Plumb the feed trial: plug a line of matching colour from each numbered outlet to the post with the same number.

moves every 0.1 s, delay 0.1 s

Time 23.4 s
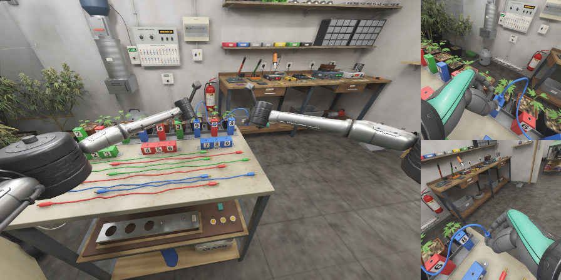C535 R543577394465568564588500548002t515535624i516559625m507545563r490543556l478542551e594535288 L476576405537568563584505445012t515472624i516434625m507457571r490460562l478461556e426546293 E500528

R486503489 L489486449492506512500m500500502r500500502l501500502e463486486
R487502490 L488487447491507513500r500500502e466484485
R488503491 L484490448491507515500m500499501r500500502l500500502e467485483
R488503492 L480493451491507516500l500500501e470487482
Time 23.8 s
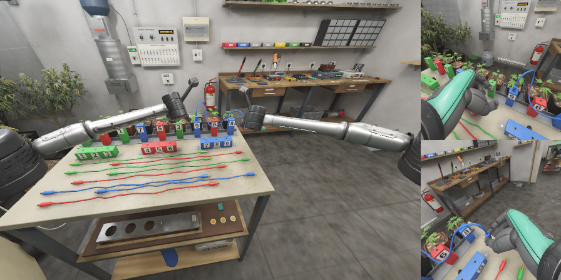C535 R537578390465568564588500548002t515535624i516559625m507545563r490543556l478542551e593536288 L472570385531578554578512438012t515472624i516434625m506457574r490460565l479461558e411541288 E500528

R488505494 L479497462489508518500
R488505496 L480500474487510521500
R490508499 L479505483486511522500
R491508502 L477507487487511522500
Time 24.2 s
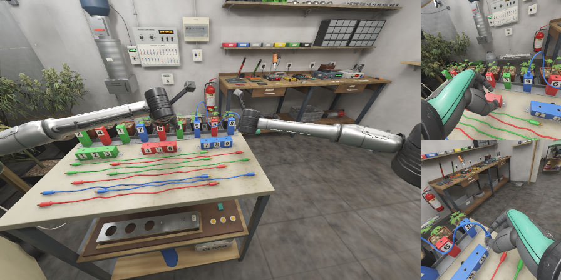C535 R533580387465568564588500548002t515535624i516559625m507545563r490543556l478542551e591537289 L463569369515591540566520428012t515472624i516434625m506456574r490460566l479461559e402536282 E500528

R493508504 L474508488487511523500
R495508505 L474508487487511523500
R496508506 L473509487487510522500e494491494
R498507506 L474509488487510522500
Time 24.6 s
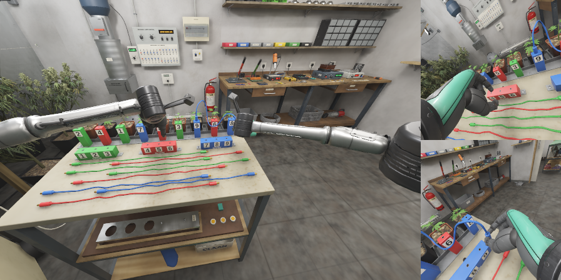C535 R529583388465568564588500548002t515535624i516559625m507545563r490543556l478542551e588538291 L452572363490597522546524414012t515472624i516434625m506456574r490460566l479461559e399533279 E500528

R498506506 L474510488488511522500
R498506506 L474510488488511522500
R498505506 L474510487488511522500
R498505505 L474510487487510522500
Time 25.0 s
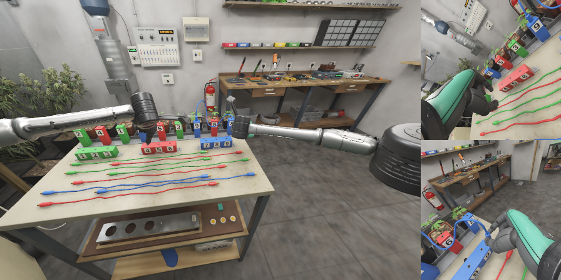C535 R528586391465568564588500548002t515535624i516559625m507545563r490543556l478542551e585540292 L441576357463593508525519405012t515472624i516434625m506456574r490460566l479461559e396531277 E500528

R498505504 L476510488488509521500
R499504504 L478510489489509519500e495497495
R499503504 L481509490491508516500e495497495
R499503503 L484507491492507513500e495499495
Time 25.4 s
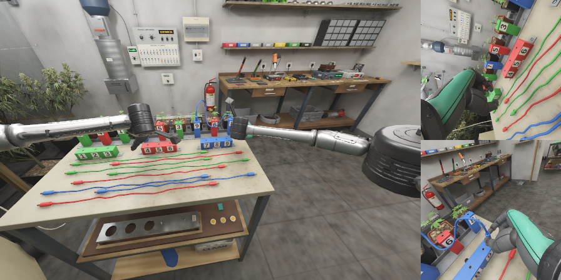C535 R528588393465568564588500548002t515535624i516559625m507545563r490543556l478542551e583541293 L430580352439579501508507401012t515472624i516434625m506456574r490460566l479461559e394530274 E500528

R499501502 L491503495495504508500e497500497
L496501498e499500499
Le500499500
hold
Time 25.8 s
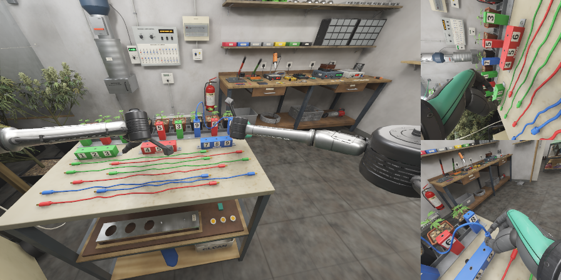C535 R528589394465568564588500548002t515535624i516559625m507545563r490543556l478542551e583541293 L425581349429571499501500400012t515472624i516434625m506456574r490460566l479461559e393530273 E500528

L500499500
hold
hold
hold
L500499499
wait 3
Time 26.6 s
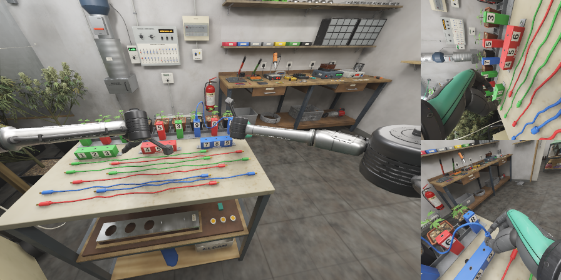C535 R528589394465568564588500548002t515535624i516559625m507545563r490543556l478542551e583541293 L425580349429571499501500400012t515472624i516434625m506456574r490460566l479461559e393529273 E500528

R491499498
R483500497
R480501498
R484503499
R492505501
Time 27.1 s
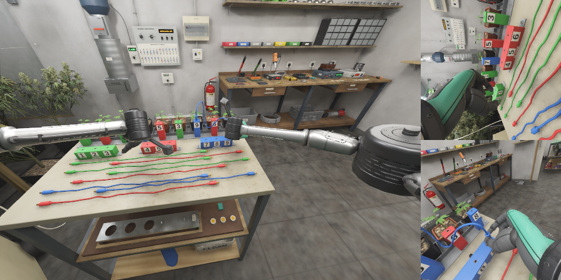C535 R522589393465568564588500548002t515535624i516559625m507545563r490543556l478542551e579542294 L425580349429571499501500400012t515472624i516434625m506456574r490460566l479461559e393529273 E500528

R498507502
hold
hold
hold
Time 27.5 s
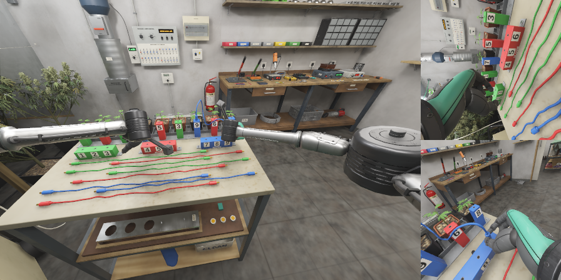C535 R520591393465568564588500548002t515535624i516559625m507545563r490543556l478542551e577543295 L425580349429571499501500400012t515472624i516434625m506456574r490460566l479461559e393529273 E500528

hold
hold
hold
R500499500
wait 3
R500501501
R500503502
R500504502
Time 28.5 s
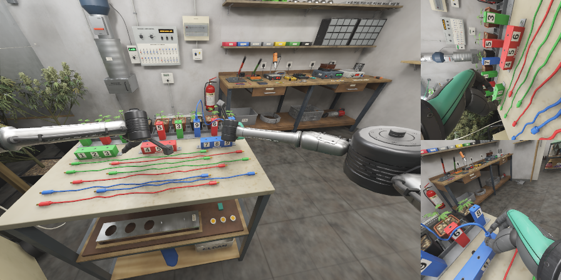C535 R520591394465568564588500548002t515535624i516559625m507545563r490543556l478542551e577543295 L425580349429571499501500400012t515472624i516434625m506456574r490460566l479461559e393529273 E500528

R500504501
R500505500
R499506499
hold
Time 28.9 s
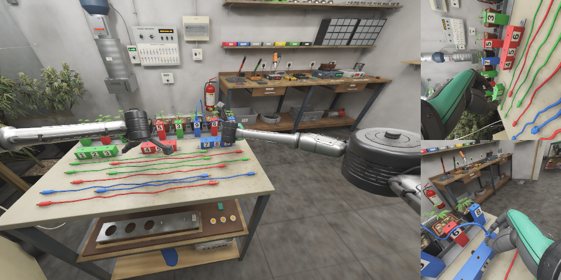C535 R520593394465568564588500548002t515535624i516559625m507545563r490543556l478542551e576544295 L425580349429571499501500400012t515472624i516434625m506456574r490460566l479461559e393529273 E500528

hold
R500502500t501514495i502487495
Rt502517494i503484494
Rt502522491i504478491
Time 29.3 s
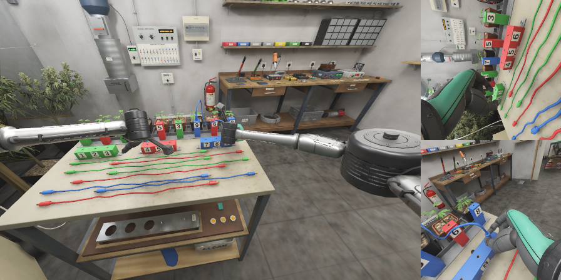C535 R520594394465568565588500548001t515536624i516559625m507545563r490543556l478542551e576544295 L425580349429571499501500400012t515472624i516434625m506456574r490460566l479461559e393529273 E500528

R500503500t504531485i506470485
R500504501t504534482i506467481
R500507501i506467481 L500500500
R499509500
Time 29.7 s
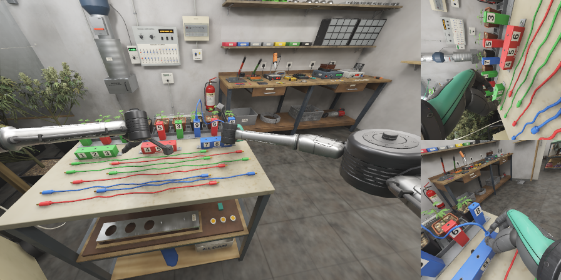C535 R520594394465568565588500548000t515537623i516558625m507545563r490543556l478542551e576544295 L425580349429571499501500400012t515472624i516434625m506456574r490460566l479461559e393529273 E500528

R499510500
R499511500
R499510501
hold
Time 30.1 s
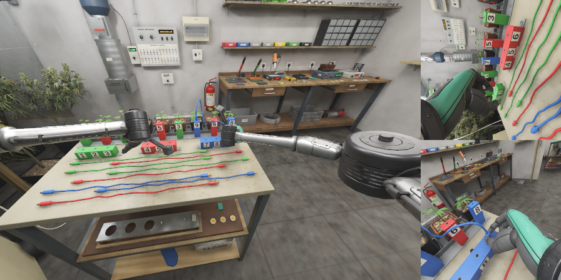C535 R520596395465567565588499548000t515537623i516559625m507545563r490543556l478542551e575545296 L425580349429571499501500400012t515472624i516434625m506456574r490460566l479461559e393530273 E500528

hold
R501509500
R502510500
R500510500
R497510500
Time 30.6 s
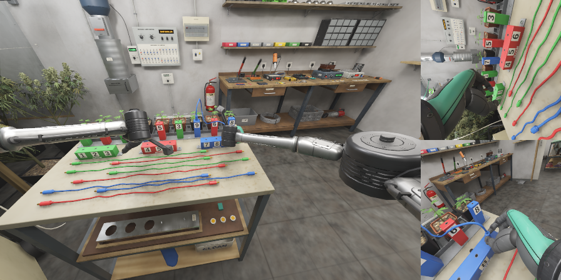C535 R521596394465567565588499548000t516537623i516558625m507545563r490543556l478542551e576546296 L425580349429571499501500400012t515472624i516434625m506456574r490460566l479461559e393530273 E500528

R498509501
hold
R499503501
R499498501
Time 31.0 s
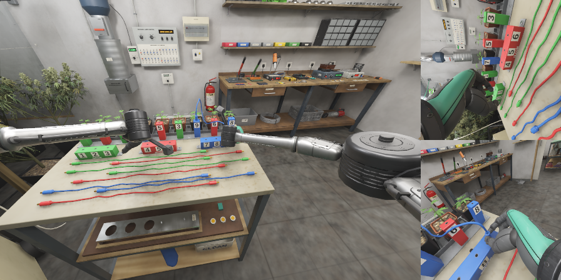C535 R520596394465567565588499548000t516537623i516559625m507545563r490543556l478542551e575546296 L425580349429571499501500400012t515472624i516434625m506456574r490460566l479461559e393530273 E500528

R499497501
R499497501
R499497500
hold
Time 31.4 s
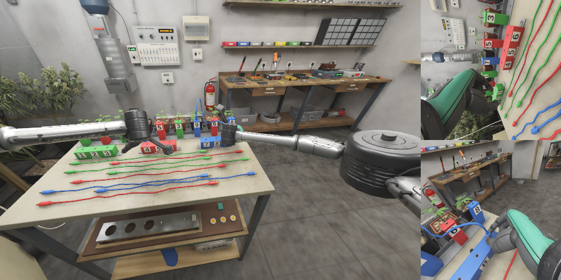C535 R520595394465568564588500548000t514537623i516559625m507545563r490543556l478542551e576545295 L425580349429571499501500400012t515472624i516434625m506456574r490460566l479461559e393529273 E500528

hold
R500498500t503517493i503481492 L480506494
R500499500t501500500i500499500 L461512490
Rt500499500i500501500 L452515487
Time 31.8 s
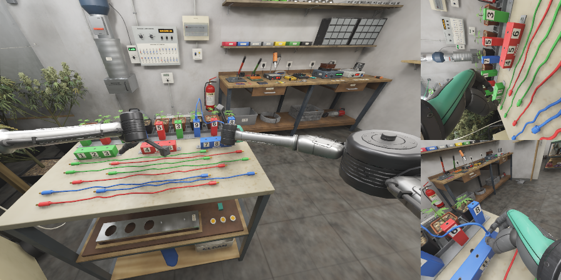C535 R520595394465568564588500548001t514536623i516559625m507545563r490543556l478542551e575545295 L420582348429571499501500400012t515472624i516434625m506456574r490460566l479461559e391530271 E500528

Rt500499500i500502500 L457513488e478507469
Rt500499500i500501500 L464512490500501500500e482504471
R501499499t500498500i500501500 L469510492
R504494493t501494501i500504500m500499504r500498504l501498502 L474508493
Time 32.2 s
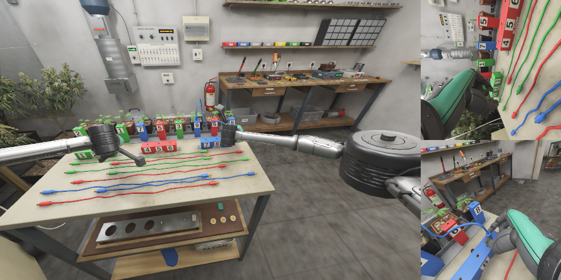C535 R520595394465568564588500548004t514534623i515562625m507545563r490543556l478542551e576545295 L403588344429571500500500400012t515472624i516434625m506456574r490460566l479461559e382534258 E500528

R507488486i500504500r500499503l501497503 L478508494
R510480481m500499508r500498507l500498505 L487504497
R511477477500500499500t501498500m499500505r500500504
R509478477497497495500m499501504r500500504l500500503
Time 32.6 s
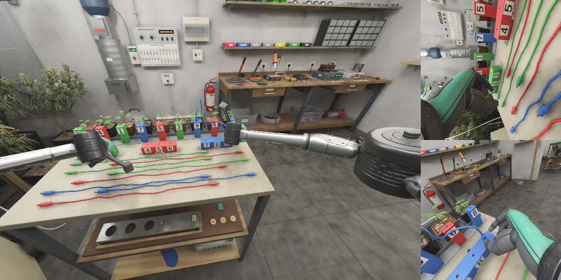C535 R523590389465568564588499548011t515529624i516566625m507543569r490541561l478539555e581543294 L396590342429571500500500400012t515472624i516434625m506456574r490460566l479461559e379536252 E500528

R507480478494494490500t500499500m500500502r500500502
R505479476491492486500m500500502r500500502l501500502
R504480473490491484500m500500502
R504485472488490482500m500500502r500499501l500500502
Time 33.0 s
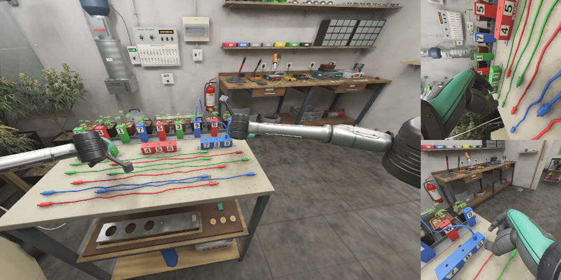C535 R526582378471578556583491556012t515528624i516567625m506544572r490541564l479539558e588536291 L396590342429570500500500400012t515472624i516434625m506456574r490460566l479461559e379536252 E500528

R504491473487489480500r500499501e503478496 L500499499
R503496477487488479500r500499501l500500501
R501500482487488479500
R500503485487488480500r500500501
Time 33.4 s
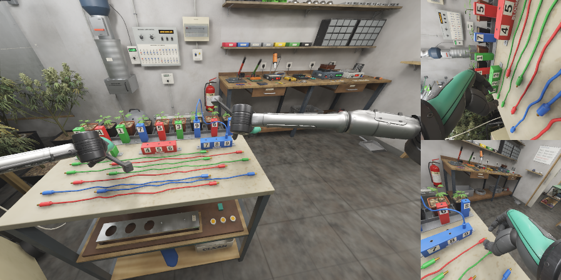C535 R528579369485590540571481568012t515528624i516567625m506543574r490541565l478539559e590527289 L396590342429570500500500400012t515472624i516434625m506456574r490460566l479461559e378536252 E500528

R501504486487488480500
R501506485488489479500 L500500500
R501507484488489479500
R500509483487488479500
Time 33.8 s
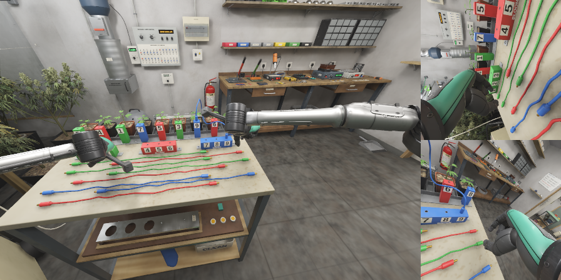C535 R529581362507597523552476582012t515528624i516567625m506543574r490540566l478539560e587523290 L396590342429570500500500400012t515472624i516434625m506456574r490460566l479461559e379536251 E500528

R500508483487488480500
R500509483487488480500
R501509483488489480500
R501510483488489480500
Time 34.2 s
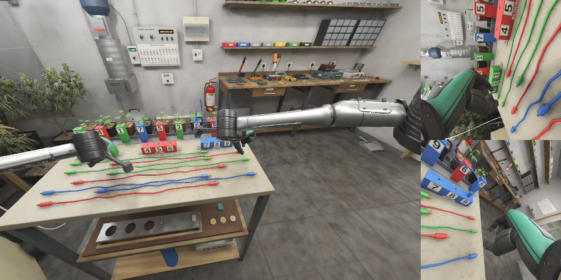C535 R531585353536593508528481594012t515528624i516567625m506543574r490540566l478539560e582521291 L396590342429570500500500400012t515472624i516434625m506456574r490460566l479461559e379536252 E500528

R501510483488489480500
R501509483488489481500
R500509485489490482500
R501507487491492485500
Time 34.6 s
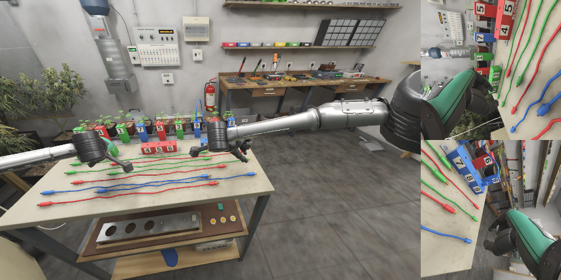C535 R532588346559580502509492599012t515528624i516567625m506543574r490540566l478539560e577519292 L396590342429570500500500400012t515472624i516434625m506456574r490460566l479461559e379536252 E500528

R501506489492493488500
R501503493495496493500
R500501497498498497500
hold
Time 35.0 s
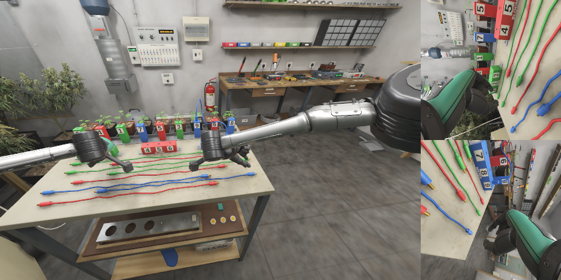C535 R533590343571571500500500600012t515528624i516567625m506543574r490540566l478539560e573519293 L396590342429570500500500400012t515472624i516434625m506456574r490460566l479461559e379536252 E500528

hold
R500500500
hold
R500501500
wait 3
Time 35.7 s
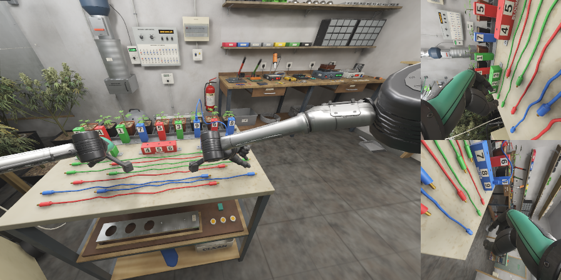C535 R533590343571571500500500600012t515528624i516567625m506543574r490540566l478539560e573519293 L396590342429570500500500400012t515472624i516434625m506456574r490460566l479461559e379536251 E500528

B500504504
B500514514
B499528528
B499539538
B499544542
